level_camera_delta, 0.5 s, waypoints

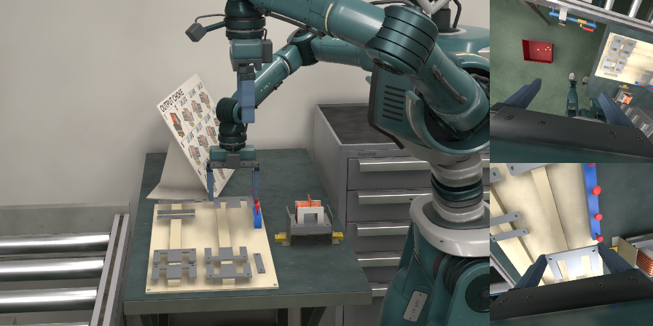R -37 700 1869, 0 100 -7, 100 1 7, 96. L -3 346 1354, 0 100 0, -7 0 100, 110. Base. Camera 788, 0 31 95, 100 1 0

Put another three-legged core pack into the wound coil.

R636509549500500499490 L500500500500500500500 B500500500
